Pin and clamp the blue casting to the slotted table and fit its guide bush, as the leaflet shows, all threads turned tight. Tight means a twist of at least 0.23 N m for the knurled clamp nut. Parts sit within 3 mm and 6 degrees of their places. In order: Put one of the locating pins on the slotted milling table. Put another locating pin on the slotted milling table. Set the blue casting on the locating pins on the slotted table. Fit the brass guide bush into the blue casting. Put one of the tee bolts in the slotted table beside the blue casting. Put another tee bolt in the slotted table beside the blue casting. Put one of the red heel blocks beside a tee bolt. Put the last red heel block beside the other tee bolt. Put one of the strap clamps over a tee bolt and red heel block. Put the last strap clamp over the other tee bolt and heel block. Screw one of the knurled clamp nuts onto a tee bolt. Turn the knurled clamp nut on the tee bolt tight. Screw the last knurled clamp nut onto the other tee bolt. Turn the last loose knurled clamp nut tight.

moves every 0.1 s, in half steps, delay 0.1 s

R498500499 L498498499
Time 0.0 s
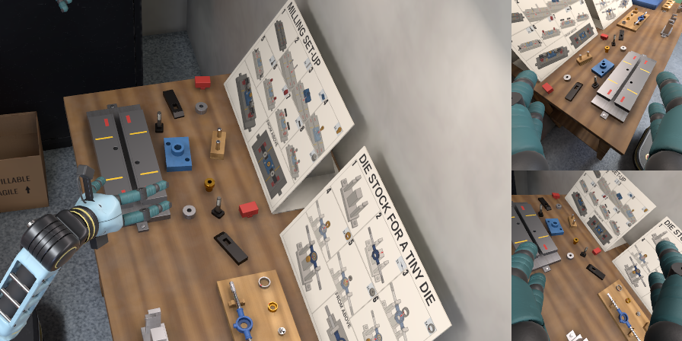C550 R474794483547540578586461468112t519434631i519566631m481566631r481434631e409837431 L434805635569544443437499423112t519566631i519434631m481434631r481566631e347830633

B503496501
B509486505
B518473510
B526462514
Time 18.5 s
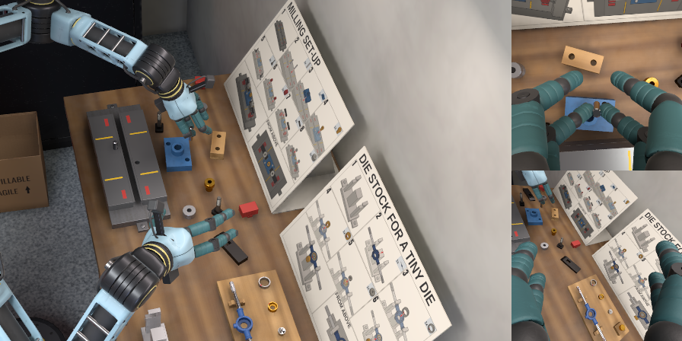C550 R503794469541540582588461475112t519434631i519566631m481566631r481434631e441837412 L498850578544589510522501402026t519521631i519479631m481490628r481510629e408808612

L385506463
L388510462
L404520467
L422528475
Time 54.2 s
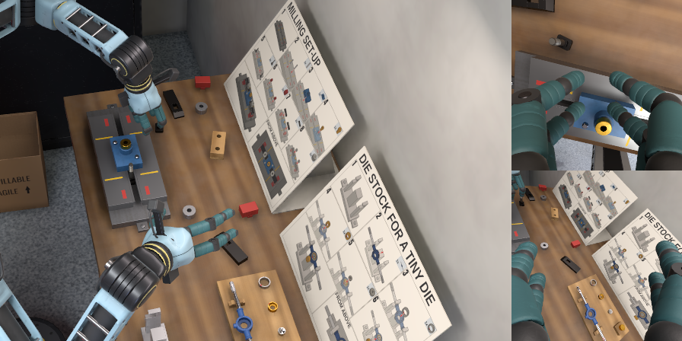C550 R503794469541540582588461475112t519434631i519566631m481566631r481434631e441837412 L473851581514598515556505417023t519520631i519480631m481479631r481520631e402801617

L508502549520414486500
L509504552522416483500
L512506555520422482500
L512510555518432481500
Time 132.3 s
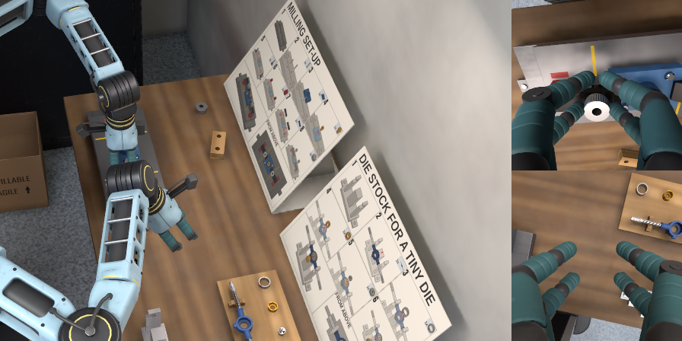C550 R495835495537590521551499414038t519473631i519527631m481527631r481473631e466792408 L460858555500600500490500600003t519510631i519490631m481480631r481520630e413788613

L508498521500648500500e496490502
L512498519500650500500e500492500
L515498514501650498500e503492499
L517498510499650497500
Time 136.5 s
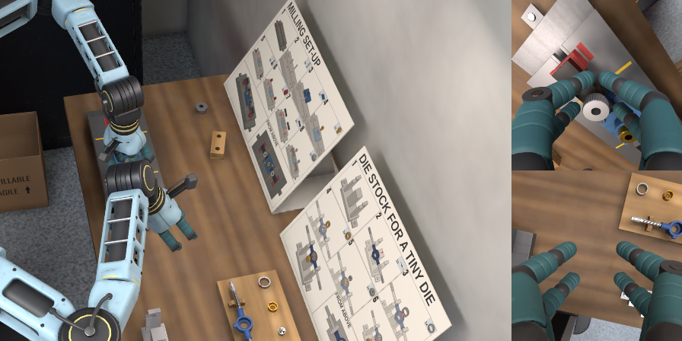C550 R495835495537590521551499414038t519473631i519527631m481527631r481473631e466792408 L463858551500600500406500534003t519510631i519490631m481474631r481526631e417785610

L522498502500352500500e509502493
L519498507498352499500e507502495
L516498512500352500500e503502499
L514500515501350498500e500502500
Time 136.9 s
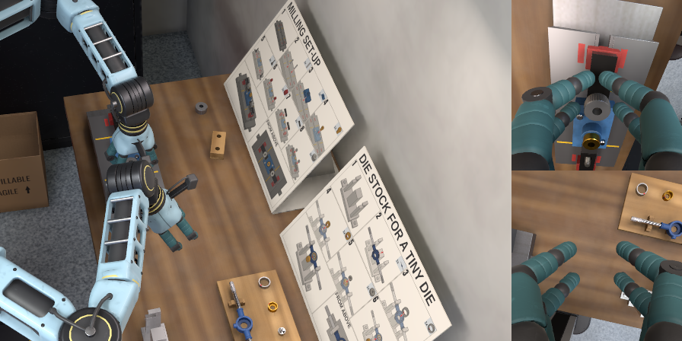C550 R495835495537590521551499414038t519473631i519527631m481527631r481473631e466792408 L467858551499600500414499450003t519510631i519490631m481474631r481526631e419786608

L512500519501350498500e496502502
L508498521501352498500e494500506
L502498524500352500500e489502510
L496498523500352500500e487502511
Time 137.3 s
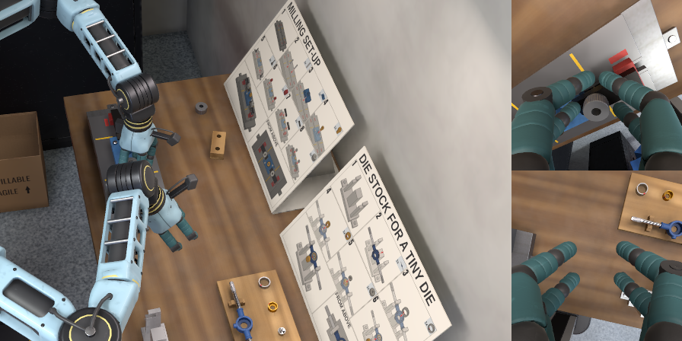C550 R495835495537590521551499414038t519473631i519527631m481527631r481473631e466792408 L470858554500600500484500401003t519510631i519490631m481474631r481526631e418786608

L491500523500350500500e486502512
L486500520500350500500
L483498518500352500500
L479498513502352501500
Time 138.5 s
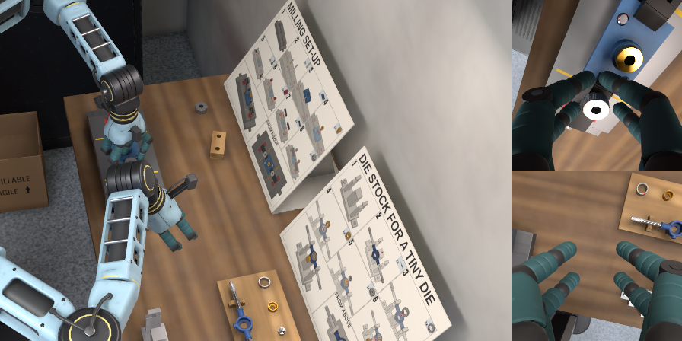C550 R495835495537590521551499414038t519473631i519527631m481527631r481473631e466792408 L461858558500600500562500579003t519510631i519490631m481474631r481526631e411788614

L493498477500350500500
L497498477500360500500
L498500483499400502500
hold
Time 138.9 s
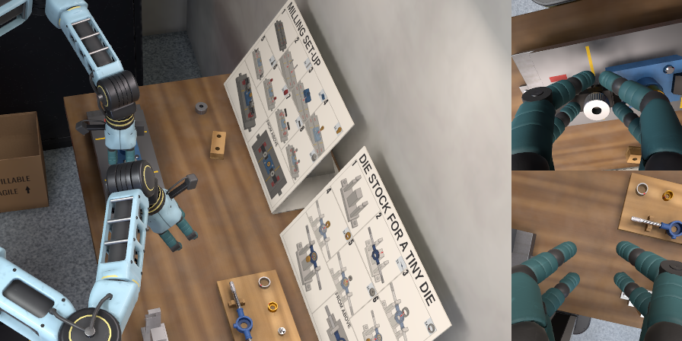C550 R495835495537590521551499414038t519473631i519527631m481527631r481473631e466792408 L460858554500600500482500598003t519510631i519490631m481474631r481526631e413788613

L498500496500482500500
hold
hold
hold
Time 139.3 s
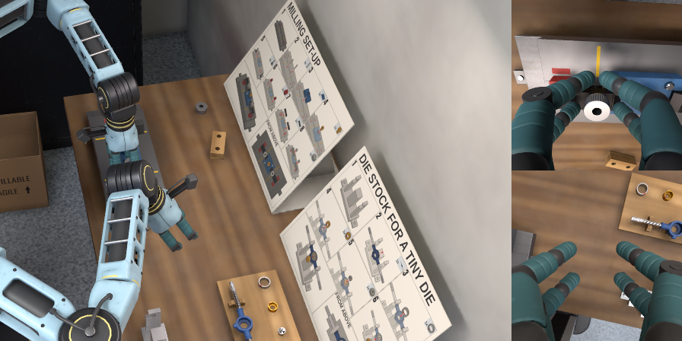C550 R495835495537590521551499414038t519473631i519527631m481527631r481473631e466792408 L460858554500600500468500595003t519510631i519490631m481474631r481526631e413789612

Lm500508502r500492502
Lm500517495r500483495
Lm500517495r500483495
Lm500517494r500483494
Lm500517494r500483494
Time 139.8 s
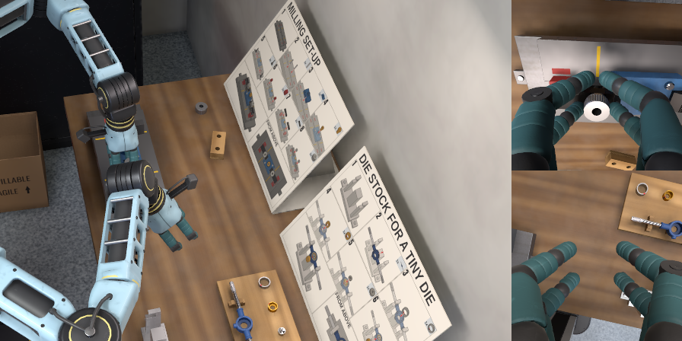C550 R495835495537590521551499414038t519473631i519527631m481527631r481473631e466792408 L460858554500600500468500595003t519510631i519490631m481480631r481521631e413789612

hold
hold
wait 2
L498498508500548500500
L497498517500598500500e488494509
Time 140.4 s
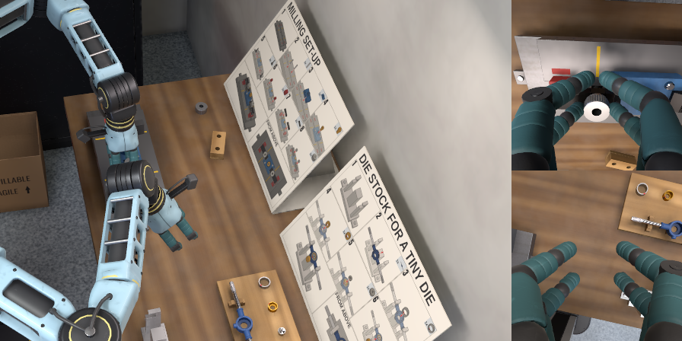C550 R495835495537590521551499414038t519473631i519527631m481527631r481473631e466792408 L460858554500600500468500595003t519510631i519490631m481480631r481520631e413789612

L498498522500634500500e488490509
L503498523500646500500e491488507
L508498521500648500500e496490502
L512498519500648500500
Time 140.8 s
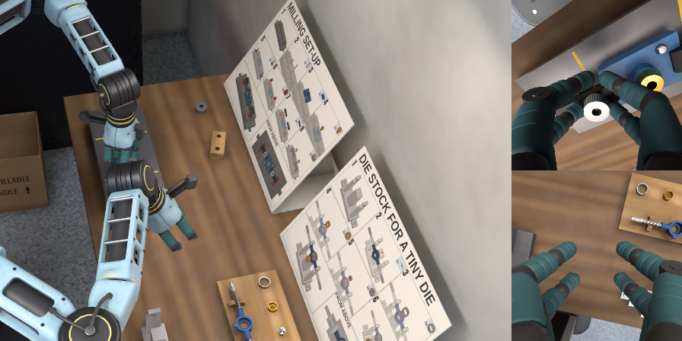C550 R495835495537590521551499414038t519473631i519527631m481527631r481473631e466792408 L460858557500600500532500595003t519510631i519490631m481480631r481520631e412788614

L515498514500648500500
L517498510499650497500
L520498505499650497500
L521498500499650497500
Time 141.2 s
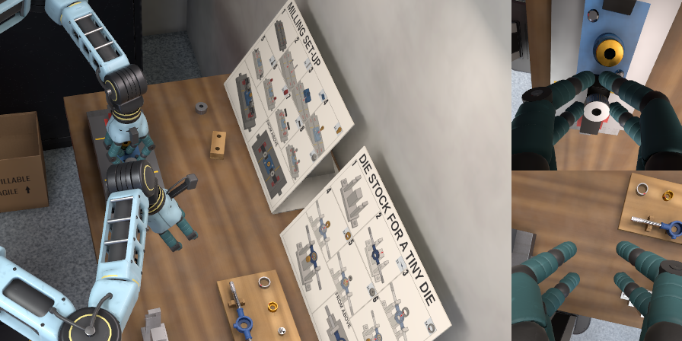C550 R495835495537590521551499414038t519473631i519527631m481527631r481473631e466792408 L463858560499600500593501536003t519510631i519490631m481480631r481520631e411787614

L522498494501648498500e521492487
L519498491501650498500
L518498485501650498500
L513498482498650499500
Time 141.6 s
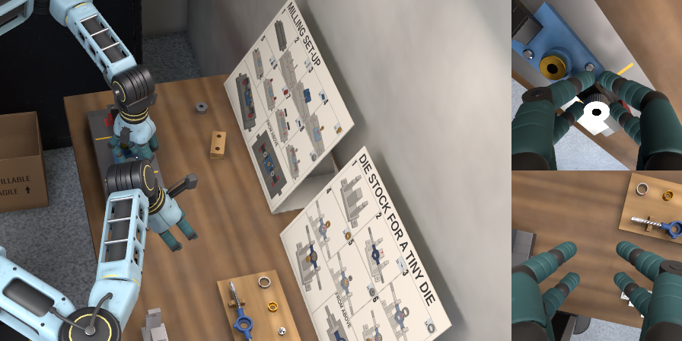C550 R495835495537590521551499414038t519473631i519527631m481527631r481473631e466792408 L467858559500600500587500451003t519510631i519490631m481480631r481520631e414786612

L509498480498648499500
L504498477498648499500
L500498477499648497500e516496489
L494498475501650498500e514494488
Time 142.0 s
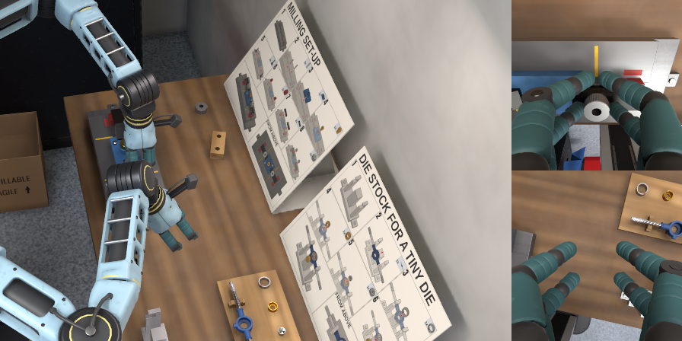C550 R495835495537590521551499414038t519473631i519527631m481527631r481473631e466792408 L469858556499600500518500402003t519510631i519490631m481480631r481520631e417787609

L490498478500650500500e510492492
L484498479500650500500
L480498483500648500500
L477498489500648500500
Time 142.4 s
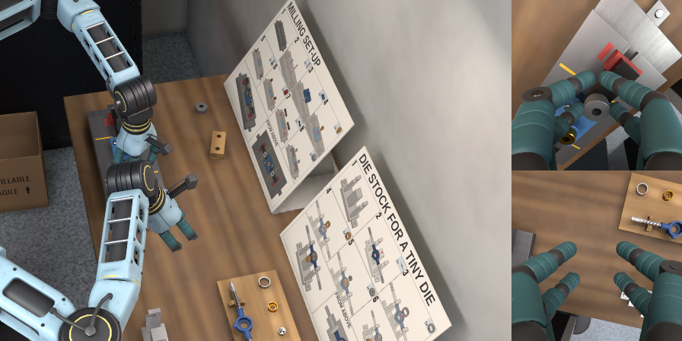C550 R495835495537590521551499414038t519473631i519527631m481527631r481473631e466792408 L468858552500600500435500424003t519510631i519490631m481480631r481520631e419786608

L475498495500648500500
L473498498499650502500
L475498504500650500500e488492509
L477498507500640500500
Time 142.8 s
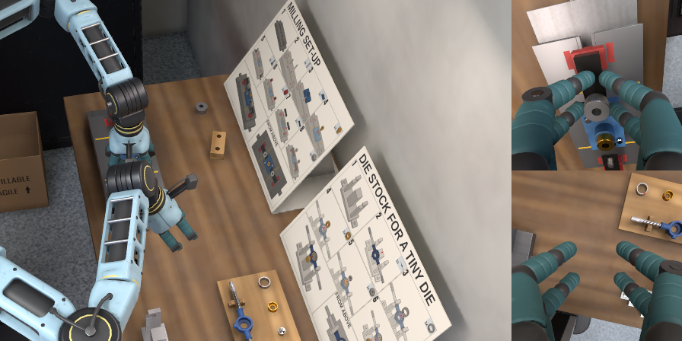C550 R495835495537590521551500414038t519473631i519527631m481527631r481473631e466792408 L465858551501600500400501501003t519510631i519490631m481480631r481520631e418786609

L483498506502600501500
hold
hold
L498498499500504500500
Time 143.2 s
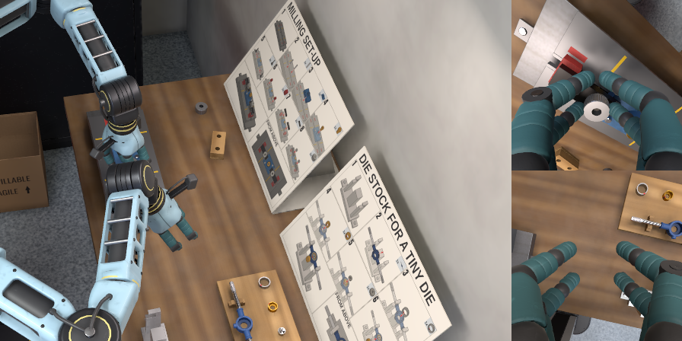C550 R495835495537590521551499414038t519473631i519527631m481527631r481473631e466792408 L462858552500600500421500561003t519510631i519490631m481480631r481520631e416785610

hold
hold
hold
Lm500493500r500507500
Lm500489500r500511500
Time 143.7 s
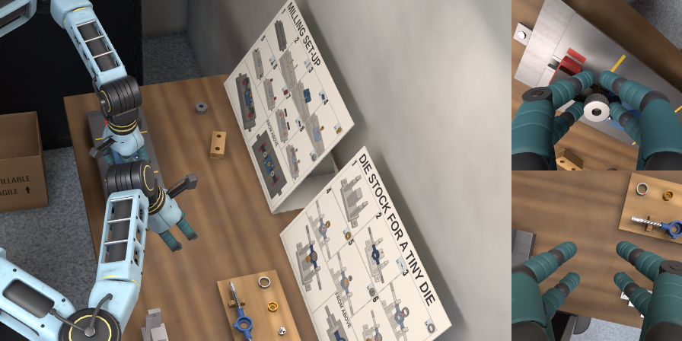C550 R495835495537590521551499414038t519473631i519527631m481527631r481473631e466792408 L462858552500600500422500563003t519510631i519490631m481480631r481520631e416785610

hold
hold
Lm500501500r500499500
Lm500504500r500496500
hold
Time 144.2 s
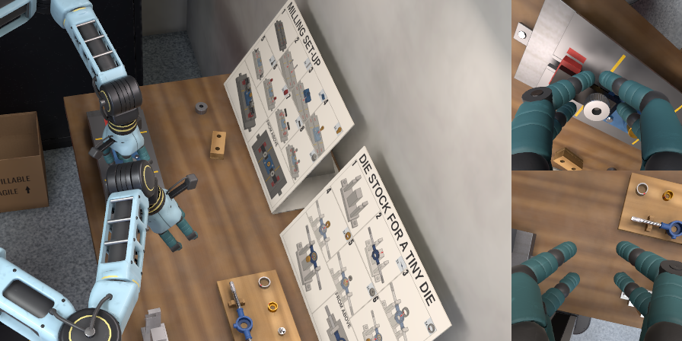C550 R495835495537590521551499414038t519473631i519527631m481527631r481473631e466792408 L462858552500600500422500563003t519510631i519490631m481470631r481530631e416785610

hold
hold
L505498496500452500500
L511498493500402500500
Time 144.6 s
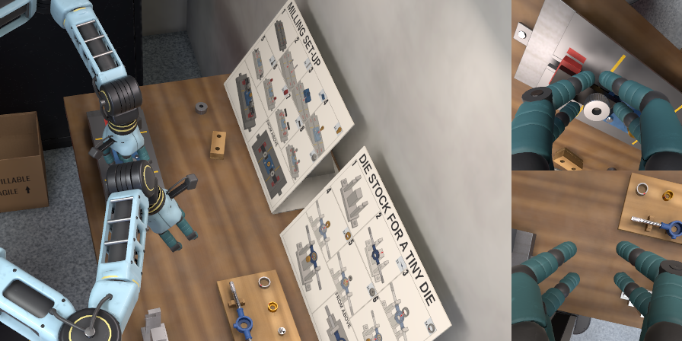C550 R495835495537590521551499414038t519473631i519527631m481527631r481473631e466792408 L462858552500600500421500562003t519510631i519490631m481474631r481526631e416785610

L517498494500366500500
L521498496500354500500e512504491
L521498503500352500500e509500493
L521498508500352500500e510500492
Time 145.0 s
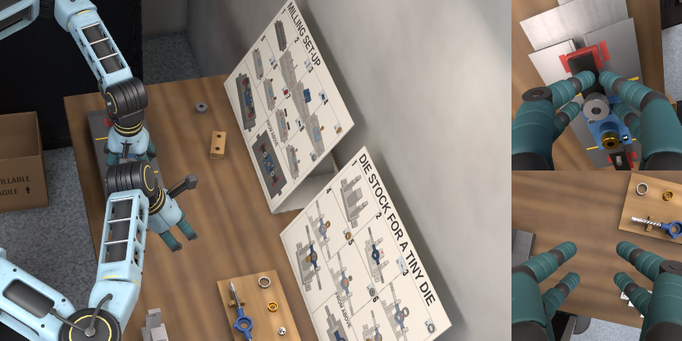C550 R495835495537590521551499414038t519473631i519527631m481527631r481473631e466792408 L465858551500600500400500491003t519510631i519490631m481474631r481526631e418786609

L517500510500352500500e505502496
L514500515501352498500
L510500518501350498500
L506498522501350498500
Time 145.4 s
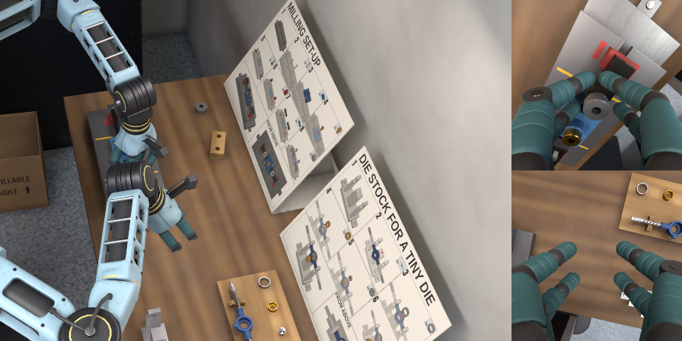C550 R495835495537590521551499414038t519473631i519527631m481527631r481473631e466792408 L469858553499600500443500418003t519510631i519490631m481474631r481526631e419786608

L503498523501352498500
L497498524500352500500e488500512
L493500524500352500500e486498512
L488500521500350500500
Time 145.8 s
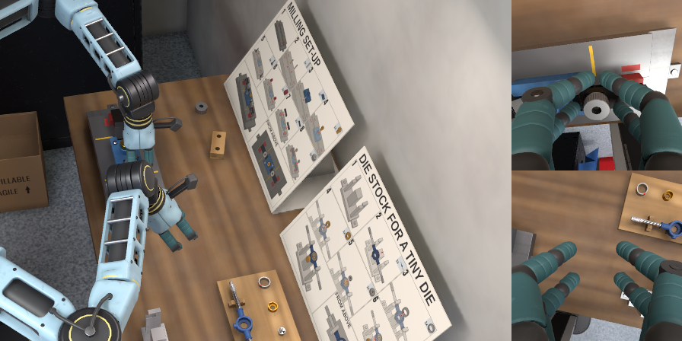C550 R495835495537590521551499414038t519473631i519527631m481527631r481473631e466792408 L469858557500600500527500404003t519510631i519490631m481474631r481526631e417786609

L483498518500350500500
L479498513500352500500
L476498509502352501500
L475500504502352501500e488500509
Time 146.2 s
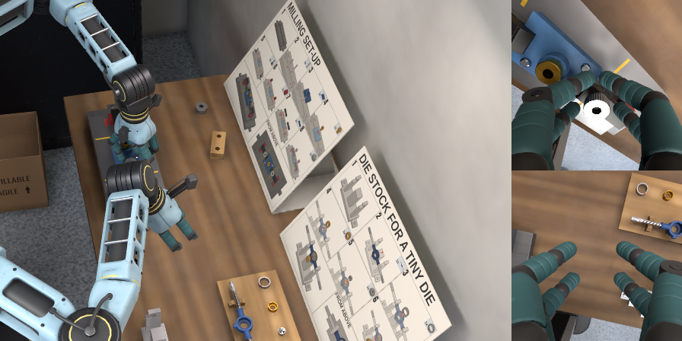C550 R495835495537590521551500414038t519473631i519527631m481527631r481473631e466792408 L467858560500600499591499460003t519510631i519490631m481474631r481526631e414787612

L475500499502350501500e493500505
L475500495500350500500e493498505
L478500490500350500500
L479498485500352500500
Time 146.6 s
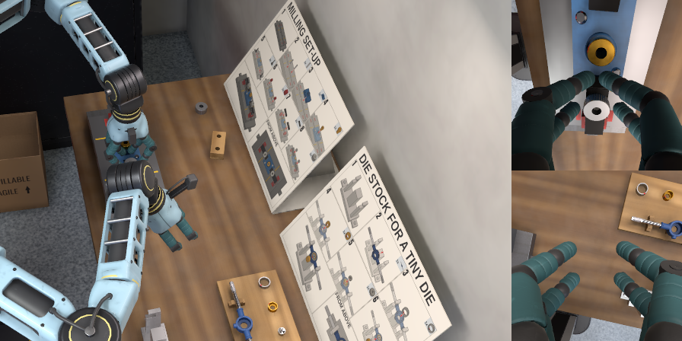C550 R495835495537590521551499414038t519473631i519527631m481527631r481473631e466792408 L462858559500600500584500554003t519510631i519490631m481474631r481526631e411787614

L483498481499352502500
L487500479499352502500
L493500477500350500500e511508493
L497500477500358500500e516504489
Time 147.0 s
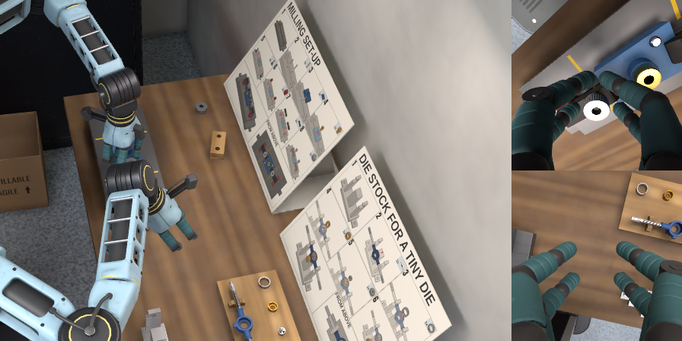C550 R495835495537590521551499414038t519473631i519527631m481527631r481473631e466792408 L460858556500600500523500597003t519510631i519490631m481474631r481526631e411788614

L498498483500400500500
L499500490500446500500
L499498497
hold
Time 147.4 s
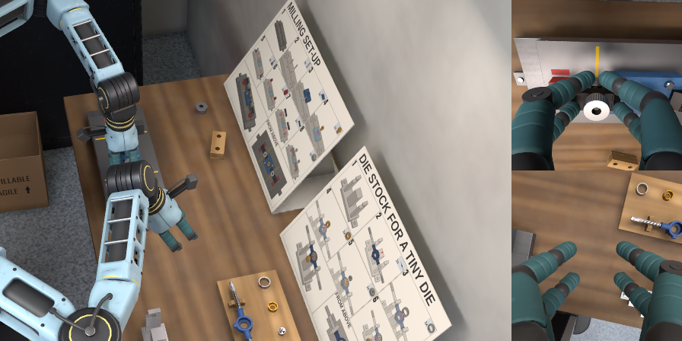C550 R495835495537590521551499414038t519473631i519527631m481527631r481473631e466792408 L460858554500600500468499595003t519510631i519490631m481474631r481526631e413788612

hold
hold
Lm500508501r500492501
Lm500517495r500483495
Lm500517495r500483495
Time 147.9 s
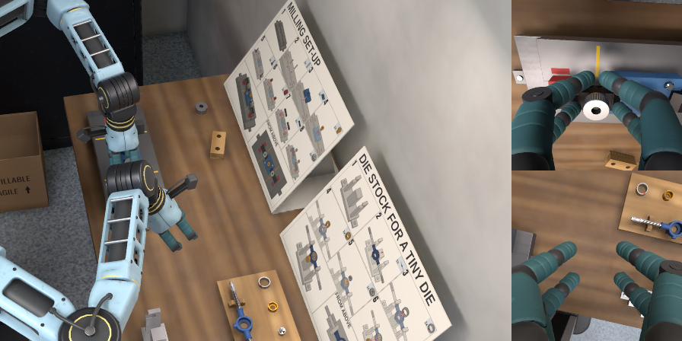C550 R495835495537590521551499414038t519473631i519527631m481527631r481473631e466792408 L460858554500600500468500595003t519510631i519490631m481477631r481523631e413788612

Lm500517494r500483494
Lm500517494r500483494
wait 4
L496498507498548499500
L496498514498596499500
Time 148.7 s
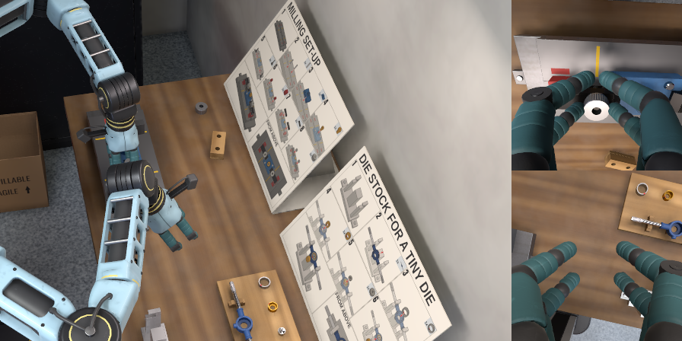C550 R495835495537590521551499414038t519473631i519527631m481527631r481473631e466792408 L460858554500600500469500595003t519510631i519490631m481480631r481520630e413788612

L500498521500634500500
L503498523501644498500e493492505
L507498520501646498500e496490502
L512498519501646498500e500488500
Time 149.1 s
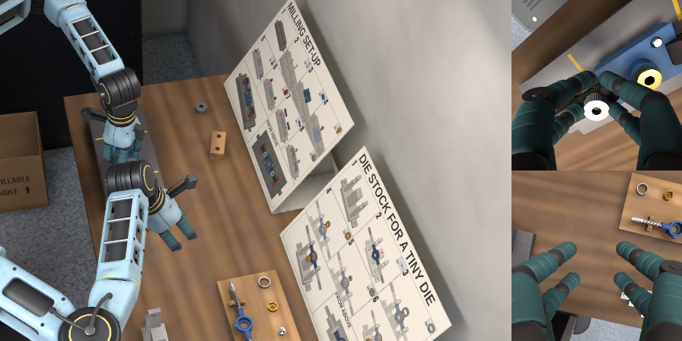C550 R495835495537590521551499414038t519473631i519527631m481527631r481473631e466792408 L461858557500600500541500591003t519510631i519490631m481480631r481520630e411788614

L515498514500648500500
L517498510500648500500
L520498505501648498500
L521498500501648498500
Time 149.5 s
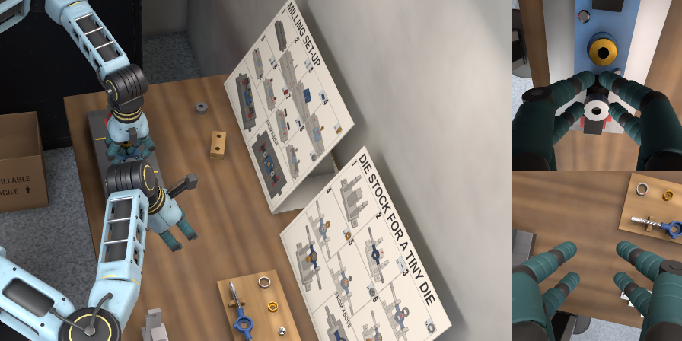C550 R495835495537590521551499414038t519473631i519527631m481527631r481473631e466792408 L464858560500600499596501527003t519510631i519490631m481480631r481520630e411787614

L521498496501648498500
L518498492500638500500
L511498493498598499500e514494492
L505498496498552499500
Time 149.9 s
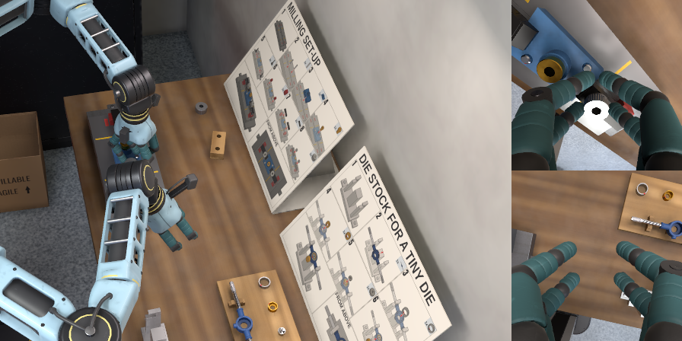C550 R495835495537590521551499414038t519473631i519527631m481527631r481473631e466792408 L467858559499600500585500447003t519510631i519490631m481480631r481520630e414787612

hold
hold
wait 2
Lt500497499i500505498m500505499r500496499
Lt500492496i500513494m500512496r500489496
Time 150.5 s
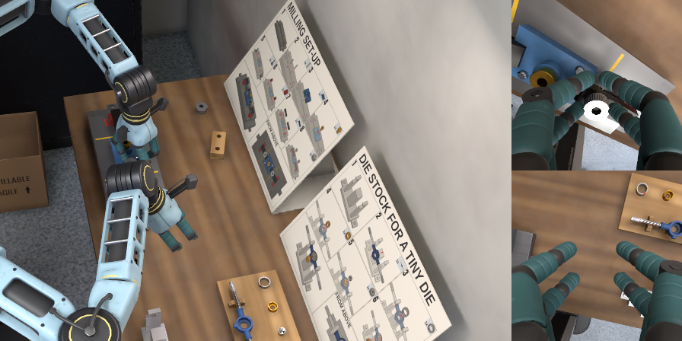C550 R495835495537590521551499414038t519473631i519527631m481527631r481473631e466792408 L468858559500600499576500436003t519510631i519490631m481480631r481520630e415786611

Lt500487494i500520490m500520492r500480493
Lt500489494i500518490m500522491r500479492
L498498499500502500500t500495498i500508496m500513496r500488496
Lt500501500i500499500m500504499r500497499
L498498499500504500500t500502500
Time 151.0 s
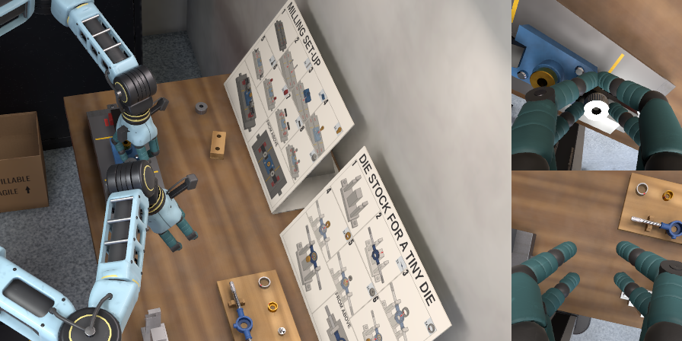C550 R495835495537590521551499414038t519473631i519527631m481527631r481473631e466792408 L468858559500600499576500435000t519506629i519495629m481480631r481520630e415786611

L498498499501506498500t500501500m500505499r500496499
L499498497501514498500
L499498497500522500500t500493497i500510495m500515495r500485495
L503500495500538500500t500485493i500521487m500527488r500474489
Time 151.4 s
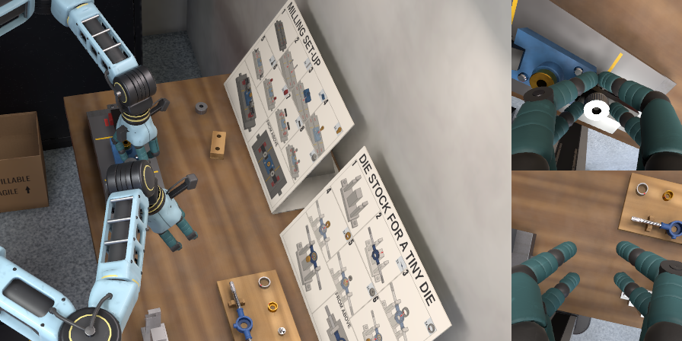C550 R495835495537590521551499414038t519473631i519527631m481527631r481473631e466792408 L468858559500600500573500432000t519508630i519494629m481479631r481521631e415786611

L504500493500552500500t500482490i500526482m500533483r500467484
L503498490500562500500t500489494i500518489m500525489r500475490
L503498490500566500500t500496498i500508496m500515495r500485495
L502498489500568500500t500503501i500498501m500505499r500496499
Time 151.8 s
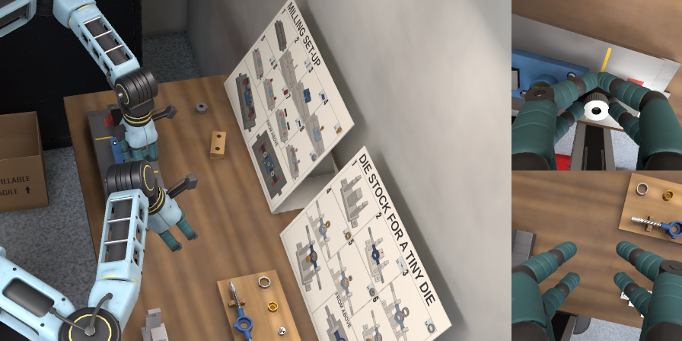C550 R495835495537590521551499414038t519473631i519527631m481527631r481473631e466792408 L469858557500600500550500413000t519506629i519496628m481480631r481520631e416786610

L502498489500568500500t500503501i500497501m500504499r500496499
L500500488500568500500r500496499
L500500488500568500500t500498499i500503498m500510497r500491497
L499500490500568500500t500489495i500516491m500523491r500478492
